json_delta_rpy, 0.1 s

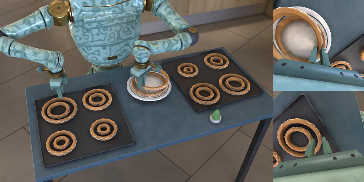R 358 -320 50, 0 0 -100, -94 35 0, 24. L 464 65 89, 0 1 -100, 50 -86 -1, 13. Base. Camera 1516 -326 1084, -69 24 -68, 32 95 0

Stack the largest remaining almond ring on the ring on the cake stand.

{"left": {"position": {"x": 1.1, "y": -3.0, "z": -0.9}, "grip": 0.07}}
